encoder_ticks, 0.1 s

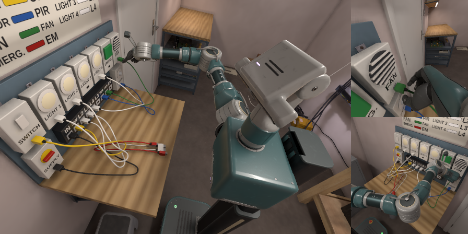R joints 119 71 -120 86 -133 64 -47, 643 -540 246, 70 0 -71, 0 -100 0, 14, tips 15 27 124, 15 68 126, 6 43 73, -10 40 65, -22 39 59. Torso joints 696. Base. Camera 253 312 738, 3 -71 -71, -97 -19 15
3397,2854,677,3027,532,2775,1508,14,15,27,124,15,68,126,6,43,73,-10,40,65,-22,39,59,696,0,0,2048

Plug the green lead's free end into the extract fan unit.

3398,2854,677,3027,534,2775,1508,14,15,27,124,15,67,126,6,43,74,-10,40,66,-22,39,60,696,0,0,2048
